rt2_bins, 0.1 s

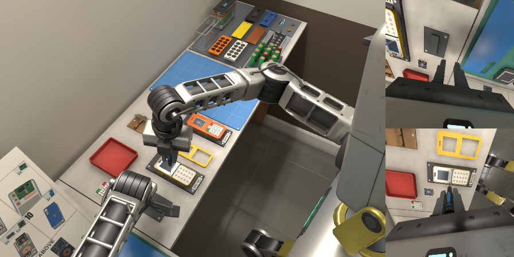R 455 29 110, 0 -1 -100, -86 -51 0, 16. L 428 177 61, 20 -7 -98, -22 97 -11, 20. Base. Camera 160 307 759, 38 -48 -79, -76 -65 3

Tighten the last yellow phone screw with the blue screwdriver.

0 128 129 128 128 128 172 255 128 128 128 128 128 128 208 128 128 128
